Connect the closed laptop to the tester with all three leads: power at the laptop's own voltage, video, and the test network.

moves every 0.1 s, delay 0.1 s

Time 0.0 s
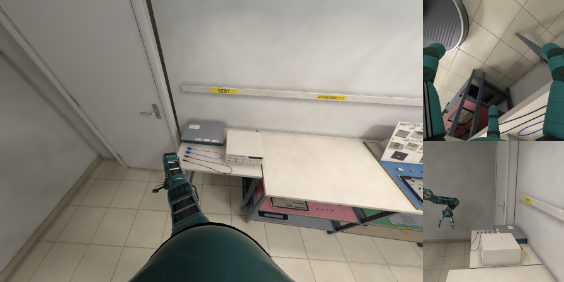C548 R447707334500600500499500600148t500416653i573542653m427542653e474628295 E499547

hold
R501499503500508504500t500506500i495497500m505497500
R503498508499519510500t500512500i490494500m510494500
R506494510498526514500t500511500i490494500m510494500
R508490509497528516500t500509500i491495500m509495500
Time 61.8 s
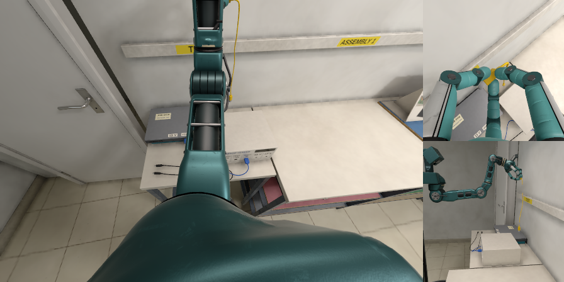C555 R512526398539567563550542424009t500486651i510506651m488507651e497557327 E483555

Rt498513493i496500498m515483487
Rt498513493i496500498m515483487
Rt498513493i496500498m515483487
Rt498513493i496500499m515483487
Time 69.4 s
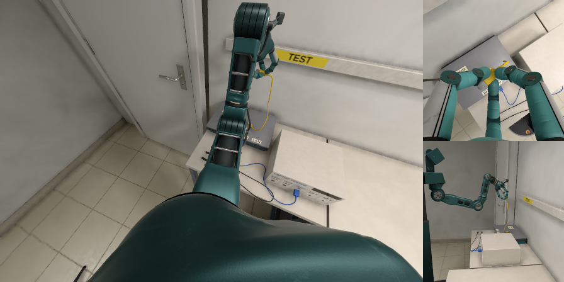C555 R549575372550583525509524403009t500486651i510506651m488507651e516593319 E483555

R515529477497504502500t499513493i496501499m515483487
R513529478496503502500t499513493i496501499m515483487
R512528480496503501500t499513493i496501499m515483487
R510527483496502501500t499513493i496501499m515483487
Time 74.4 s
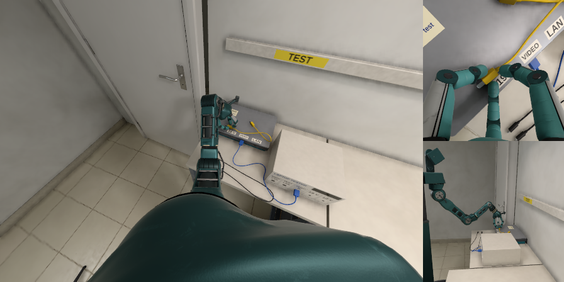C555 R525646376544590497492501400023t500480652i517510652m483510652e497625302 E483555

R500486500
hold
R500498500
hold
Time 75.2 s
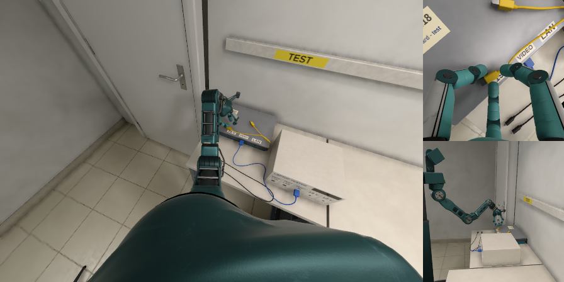C555 R526641375540591502498503400024t500480652i518510652m482510652e499625301 E483555

R510495485512475517500
R509498486512475517500
R508500487512475518500
R508501487512475518500
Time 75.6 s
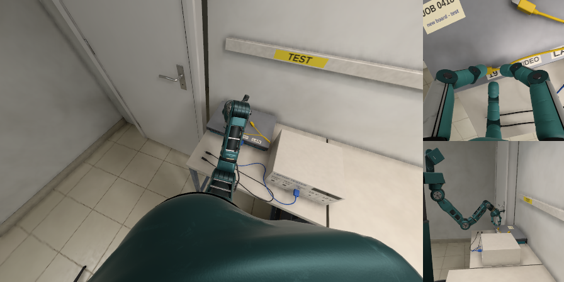C555 R528639370507595531533527410024t500480652i518510652m482510652e515633289 E483555

R508500487513475518500
R508500487513476518500
R508502487513476517500
R507504488513476516500
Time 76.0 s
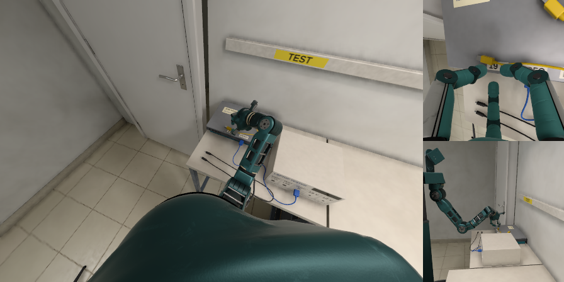C555 R530639365474587543551550430024t500480652i518510652m482510652e523634283 E483555

R506506489512478516500
R504506492509484513500
R502504494506490508500
R500502497503495504500
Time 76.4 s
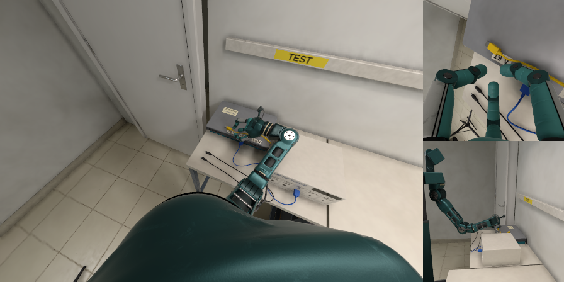C555 R532641361444570544555572457024t500480652i518510652m482510652e531631281 E483555

R499501499501498501500
R500500500
R500500500
R499500502
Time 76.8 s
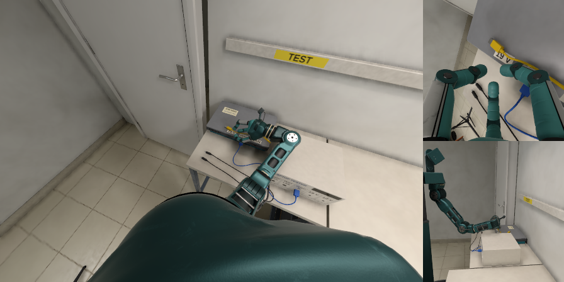C555 R532641360439567543554575462024t500480652i518510652m482510652e533630281 E483555

R494502510
R490503520
R487503524
R488503523
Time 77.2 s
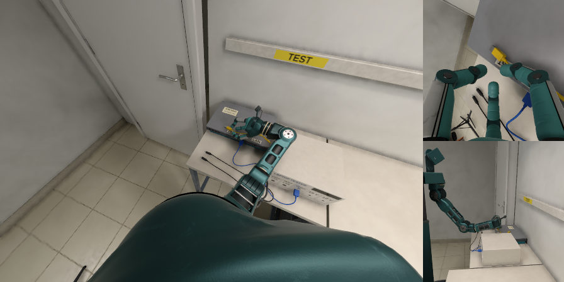C555 R529643367439567543555574461024t500480652i518510652m482510652e532628285 E483555

R491504518
R494505513
R497506507
R499506502
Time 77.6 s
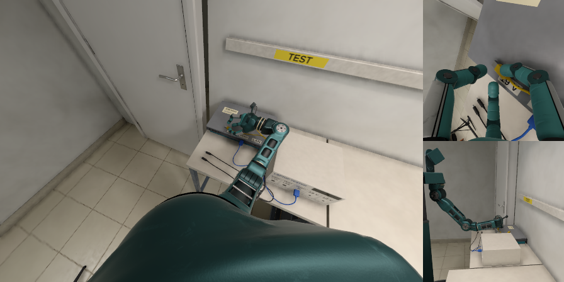C555 R526644373439567543555574461024t500480652i518510652m482510652e531626288 E483555

R499505500
R500504500
R500505500
R500506500
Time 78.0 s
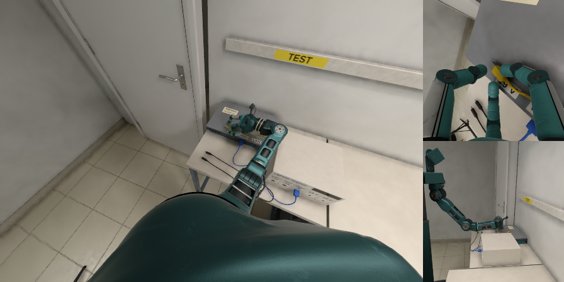C555 R526647373439567543555574461024t500480652i518510652m482510652e531626289 E483555

R500506500
R500505500
R500503500
R500502499
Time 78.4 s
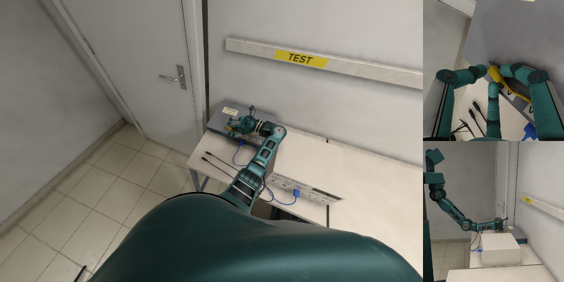C555 R526649373439567543555574461024t500480652i518510652m482510652e531626288 E483555

hold
Rt500503500i498499500m502499500
Rt500505500i496497500m507496500
Rt500505500m508495500
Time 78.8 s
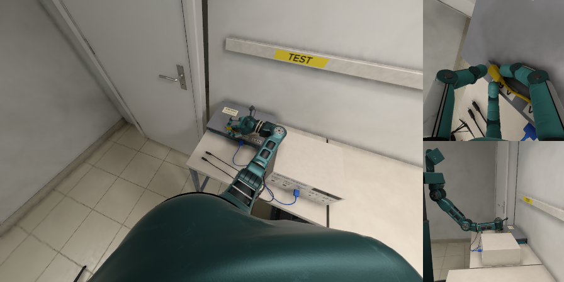C555 R526649373439567543555574461022t500481652i517510653m483510652e531627288 E483555

Rt500505500i495497500m504498500
Rt500505500i500500499m499500499
Rt500502499i496498498m505497498
Rt500508495i486492492m516491491
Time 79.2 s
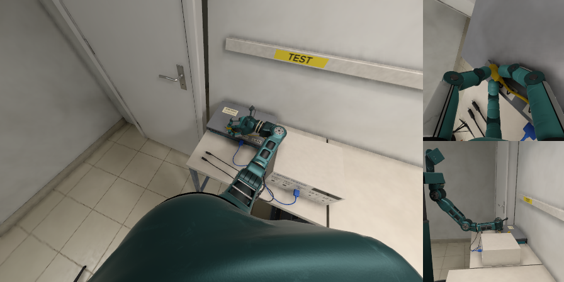C555 R526649373439567543555574461015t500488652i515509653m486508653e531627288 E483555

Rt500516490i475486484m526485483
Rt500521486i468481475m532481474
Rt500515490
Rt500507495i468482475m532482474
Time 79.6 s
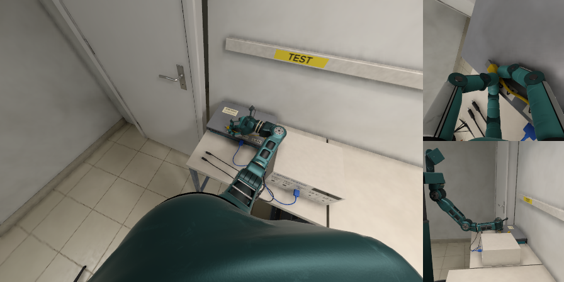C555 R526649373439567543555574461004t500501644i514508652m489507652e531627288 E483555

Rt500506497
Ri468482475
Rm533482473
Rt500505496i467482474m533482473
Ri467482474m533482473
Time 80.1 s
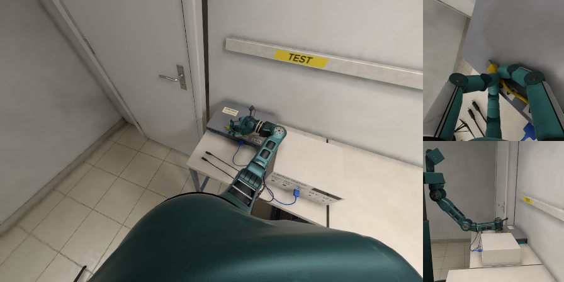C555 R526649373439567543555574461004t500501644i514508652m489507652e531627288 E483555

Rt500505497i467483474m533482473
R500499500i467483474m533482473
R500498500i467483474m533483473
R500496500i467483474m533483473
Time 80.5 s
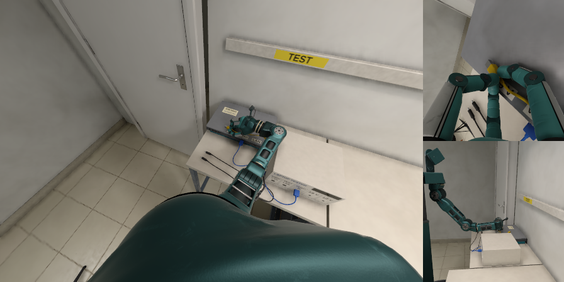C555 R526649373439567543555574461003t500501644i513508652m489507652e531627288 E483555

R500494500i467483474m534483472
R500492500t500504497i467483474m534483472
R499490500i466483474m534483472
R499489500t500504498i466484474m534483473
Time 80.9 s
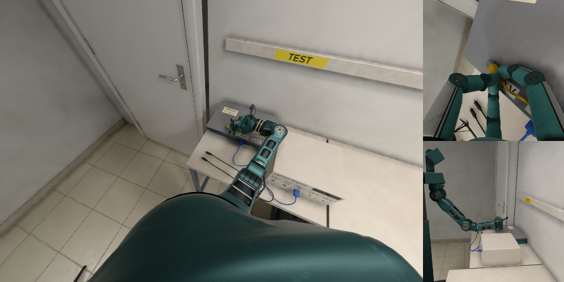C555 R526646373439567543555574461003t500501644i513508652m489507652e531626288 E483555

R500489500i466484474m533483473
R500490500i467484474m533484473
R500492500i466484474m534483473
R500495500i466484474m534483472
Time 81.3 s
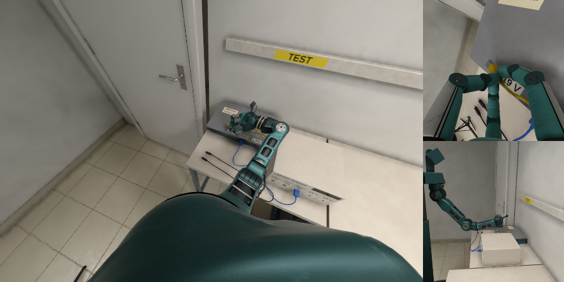C555 R526642373439567543555574461003t500501644i513508652m489507652e531626289 E483555

R500497500i466484473m534484472
Rt500503498i466484473m534484472
Ri466485473m534484472
Ri466485473m535484472
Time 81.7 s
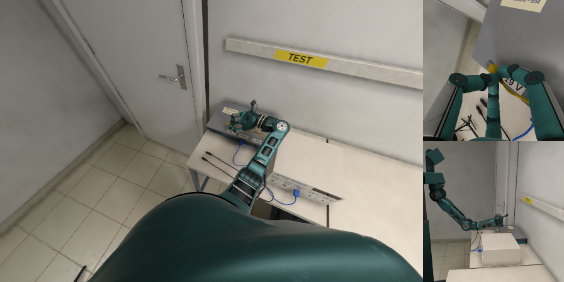C555 R526641373439567543555574461003t500501644i513508652m489507652e531626289 E483555

R501500498500501500500i466485474m534484473
R505502484502509499500t500503499i466485474m534484472
R509503468503517499500i466485474m534484472
R510502455505521500500t500502499i466485474m534484472
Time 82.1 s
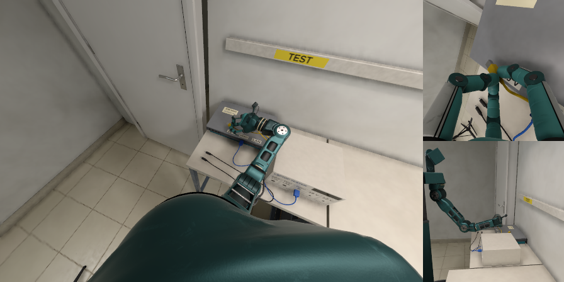C555 R528642366446566552550575456003t500501644i513508652m489507652e527634279 E483555

R509501448507522501500i466485474m535484472
R509503445507521502500i465486474m535484472
R510504445507519503500t500502499i465486474m535485472
R513505447506517503500i465486474m535485472
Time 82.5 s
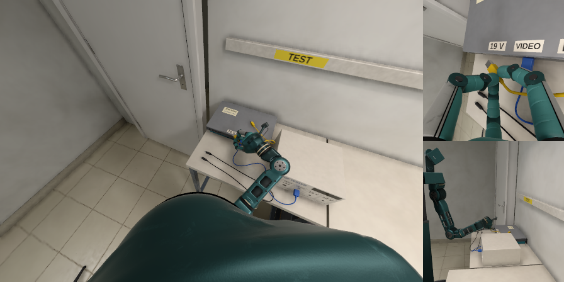C555 R532642347462560570535580451003t500501644i513508652m489507652e516645261 E483555

R517505448504516502500t500502500i465486474m535485472
R520502449502515501500i465486474m535485472
R521499449500515501500t500501500i465486474m535485472
R523496450498516500500i465486473m535485471
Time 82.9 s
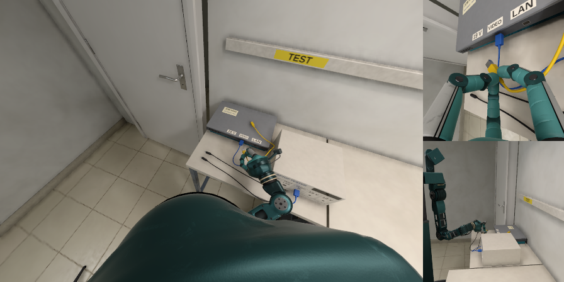C555 R540643325479555581521583449003t500501645i513508652m489507652e501650244 E483555

R524494451497518500500i465486474m535485472
R526496453496519500500i465486474m535485472
R528499454495520501500i465486474m535485472
R531506457495519501500i465486473m535485471
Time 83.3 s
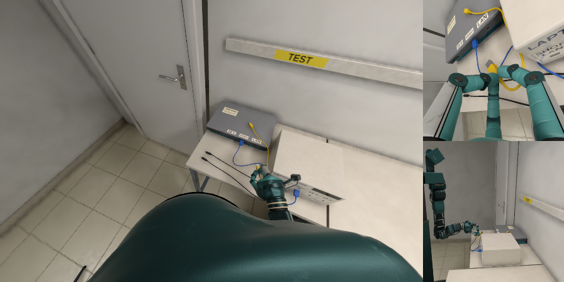C555 R551641304501558581505581442003t500500645i513508652m489507652e492650241 E483555

R534514461497519501500i465486473m535485471
R534521465498518502500i465486473m535485471
R533526469499516502500t500500501i465486473m535485471
R528525477499512501500i465486473m535485471
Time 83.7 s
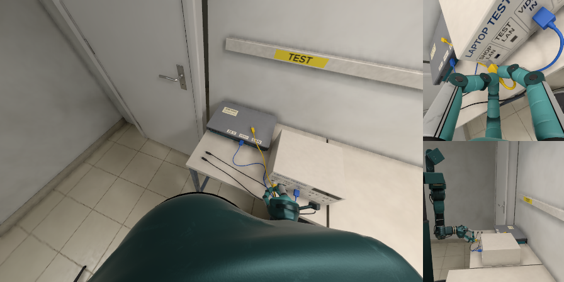C555 R565648287521561576487579440003t500500645i513508652m489507652e490650242 E483555

R521520487499509500500i465486473m536485471
R514512495i465486473m535485471
R507505500500502500500i465487473m535485471
R503501502t500499501i465487474m535486472
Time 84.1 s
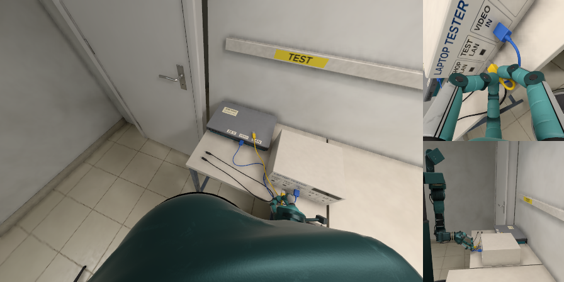C555 R574655282529562573480579442003t500500645i513508652m489507652e491650242 E483555

R500500502i465487474m535486472
Rt500498501i466487474m535486472
Ri466488474m535486472
Ri465487474m535486472
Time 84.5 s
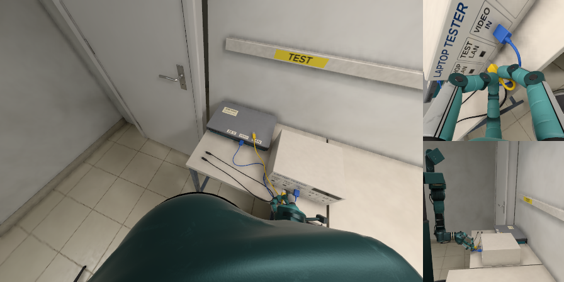C555 R574655283529562573480579442003t500500645i513508652m489507652e491650242 E483555

Rt500500501i465487473m536485471
R501500502i464487473m536485471
R502500505499501500500i464487473m536485471
R503501507i464487473m536485470
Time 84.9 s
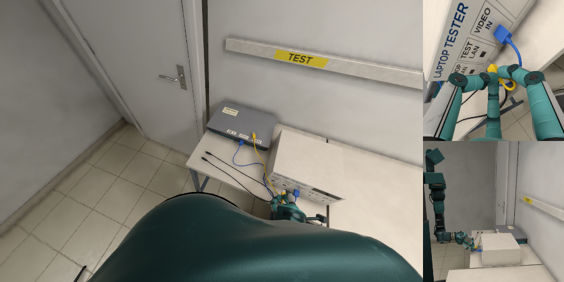C555 R574655283529562573480579442003t500499646i513508652m489507652e491650242 E483555

R502501508i465487474m536485471
R503500507t500499501i465487474m535486471
R503500507i465488474m535486472
R503500506i465488474m535486472
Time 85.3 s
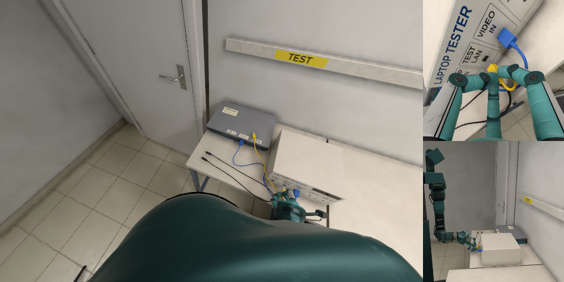C555 R575655287530562572479578441003t500499646i513508652m489507652e491650242 E483555

R502500505i465488474m535486472
R502500504i465488474m535486472
R502500504i465488474m535486472
Rt500498501i465488474m535486471
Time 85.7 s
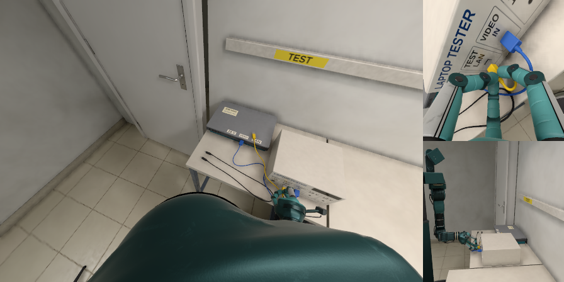C555 R576655289530562572479578441003t500499646i513508652m489507652e492650242 E483555

R501500502i465488474m535486471
Ri465488474m535486471
Rt500500501i464488474m536486471
Ri464487473m536486471
Ri464487473m536486471
Ri464487473m536486471
R501500502i464488473m536486471
R502500504i464488473m536486471
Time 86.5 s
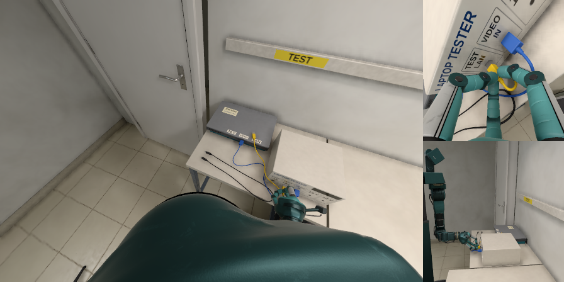C555 R577655289530562572479578441003t500499646i513508652m489506652e492650242 E483555

R502501505i465488474m535486472
R502501506i465488474m535486472
R503501506t500499500i465488474m535486472
R503501506i465488474m535486472
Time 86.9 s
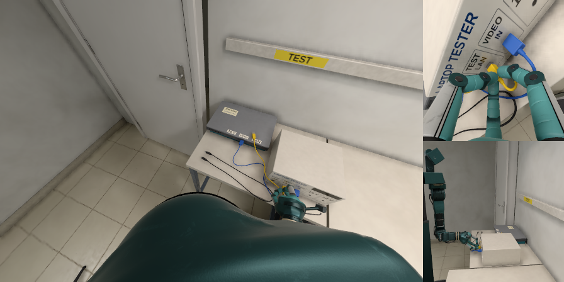C555 R577655291530562572479578441003t500499646i513508652m489506652e493650242 E483555

R503501507i465488474m535486472
R504501509i464488474m536486471
Rt500500501i464488474m536486471
R503501506i464488474m536486471
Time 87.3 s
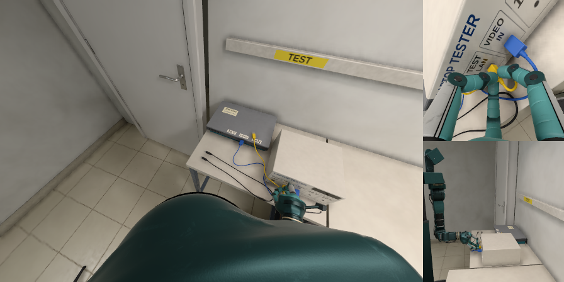C555 R578656292530562572479578441003t500499646i513508651m489506651e494650242 E483555

Ri464488474m536486471
Ri464488474m536486471
Ri464488474m536486471
R502500504t500495503i468491479m532489477
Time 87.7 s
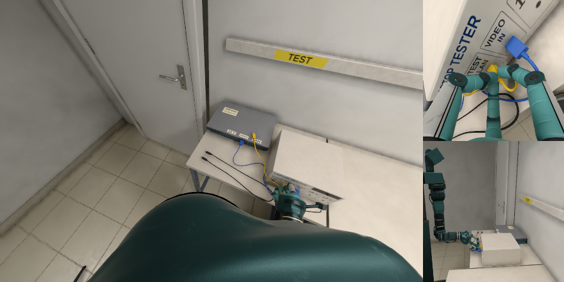C555 R578656292529562572479578441003t500499646i513508651m489506651e494650242 E483555

R501500502t500492504i472493483m529491480
R500500500i475494486m526492484
R500500499t500503497i482490489m518490489
R499500498t500505497i483490491m516490491
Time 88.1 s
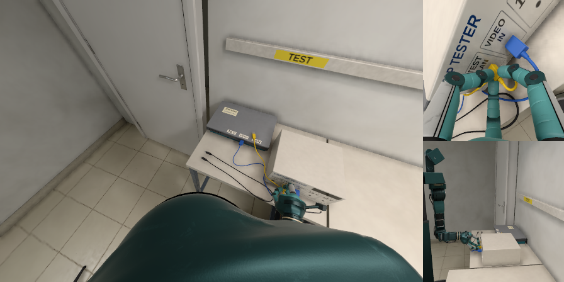C555 R578655292530562572479578441008t500492650i514508652m489506652e493650241 E483555

Rt500504498i484491492m515491492
Rt500500501i485491492
Rt500498501m515492492
Ri486492492m514492492
R500500500t500497501i488493493m512493493
R501500501t500492503i494497497m505497497
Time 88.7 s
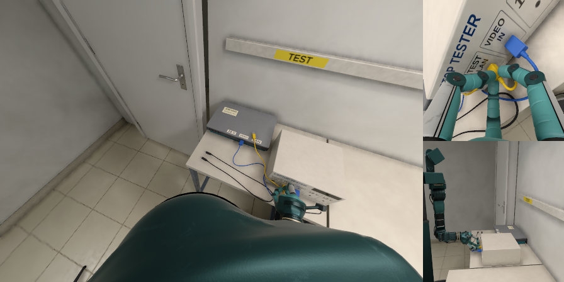C555 R577655291530562573479578441007t500495648i514508652m488507653e493650241 E483555

Rt500487504i501500499m497502499
R500500500t500488504i503502500m495503500
R499500498m495503500
R498499496m496503500
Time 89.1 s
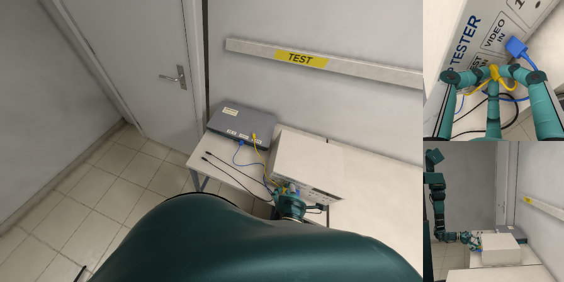C555 R578655292530562573479578441018t500484651i516509652m486508652e493650242 E483555

R497497495m498501500
R496495493t500499500
R496492490m501500500
R495490488
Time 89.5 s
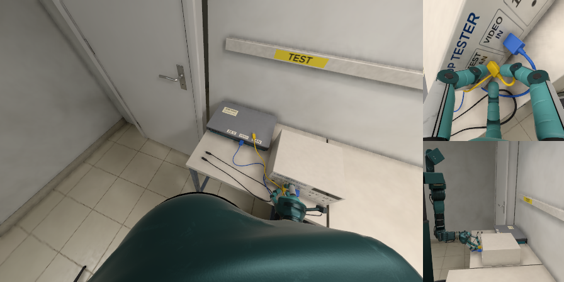C555 R576654289530562573479578441024t500480652i517510652m482510652e492650242 E483555

R495491488
R495492490
R497495494
hold
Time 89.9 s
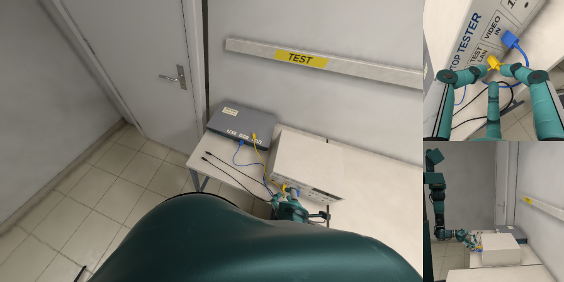C555 R574650284530562573479578441023t500480652i518510652m483510652e492650242 E483555

hold
R498498502499499500500
R486487512499497498500t500501499i498499499m501499499
R472476524498495495500t500505498i494497497m505497497
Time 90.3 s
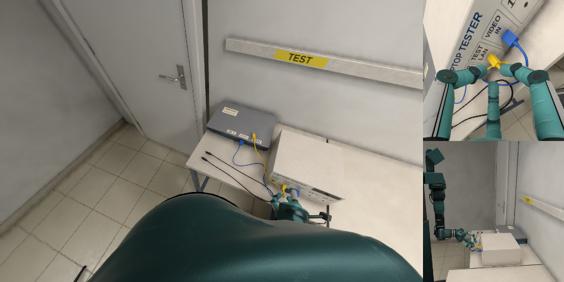C555 R574650284529563572480578441023t500480652i518510652m483510652e492650242 E483555

R465476532497494494500t500501500i499500500m501500500
R464482535496494494500t500503499i496498498m504498499
R467491539495494494500t500505498i493496497m507496497
R471498543495493494500t500508497i490494495m510494495
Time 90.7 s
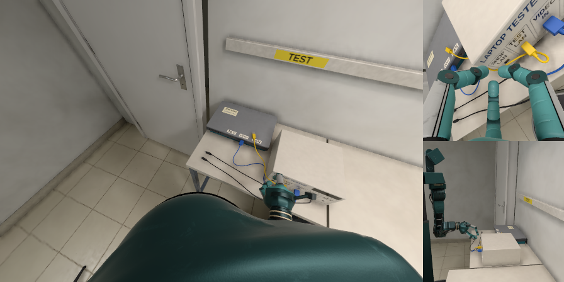C555 R559640298529564571492576435016t500483651i514508651m486508651e483649239 E483555

R477502547496493494500t500498502i503502502m498501502
R483504550497493493500t500497502i503502503m497502503
R487502553498493493500t500495503i507504504m493504504
R489500554499493494500
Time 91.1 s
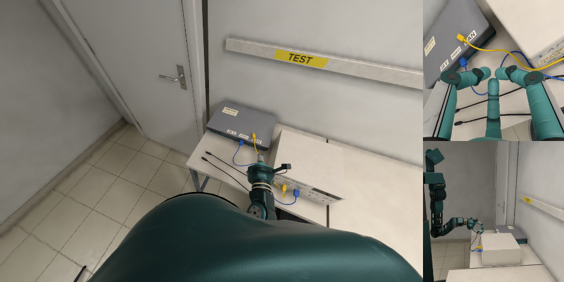C555 R550641316528566570504572430011t500485652i512507651m489507651e485649236 E483555

R489499551500495494500
R488499546501496494500
R489499535501497495500
R492500523500498496500
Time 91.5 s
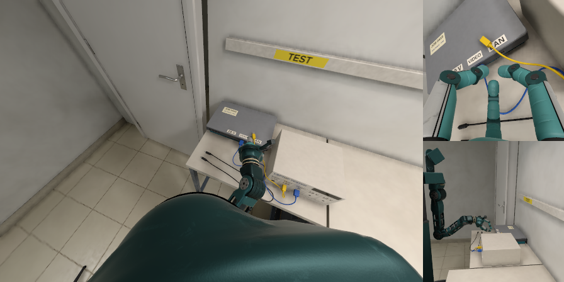C555 R544640339529564571517570431018t500483653i515509652m485509652e496650242 E483555

R496501512
R499500504501500499500
hold
hold
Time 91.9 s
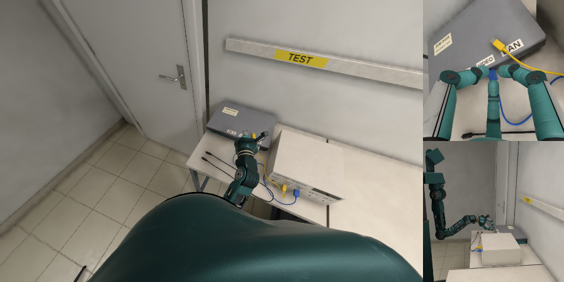C555 R543640344530563572520570431018t500483653i515509652m485509652e497650243 E483555

R508502508500499506500t500497499i502501500m498501500
R517503516500498512500t500496499i503502500m497502500
R521503520501498515500t500497500
R520504519501498515500
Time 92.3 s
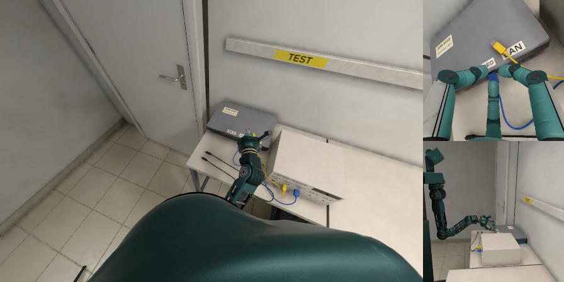C555 R547641348522565573513572432022t500480652i517510652m483510652e503649251 E483555

R519504518501498514500
R517503516501498513500
R513504512501499510500
R509505508500500506500
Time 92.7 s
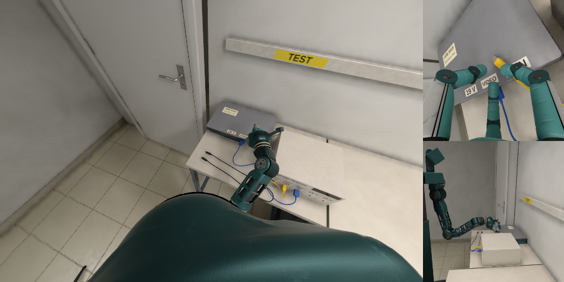C555 R554643356506567574500574433025t500480652i518510652m482510652e511647258 E483555

R504506504500500503500
R501506502
R500506500
R499504500
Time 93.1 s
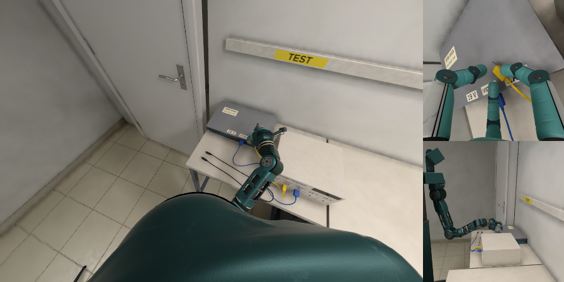C555 R556645358503567574497574433025t500480652i518510652m482510652e512646259 E483555

R500504500
R500506500
R500506500
R500505500
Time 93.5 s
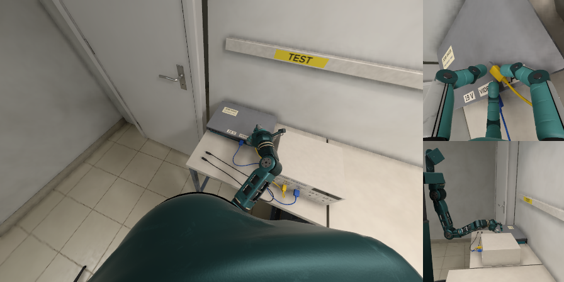C555 R556648358503567574497574433025t500480652i518510652m482510652e512647258 E483555

R500503500
R500502500
hold
hold
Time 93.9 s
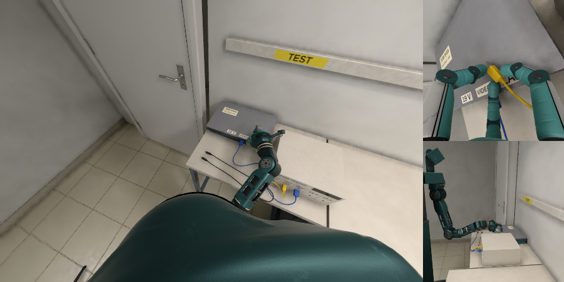C555 R556649358503567574497574433025t500480652i518510652m482510652e511647258 E483555

Rt500503500i498499500m502499500
Rt500505500i493496500m507496500
Rt500505500i491495500m509495500
Rt500505500i496498500m504498500
Rt500505500i501501499m499500499
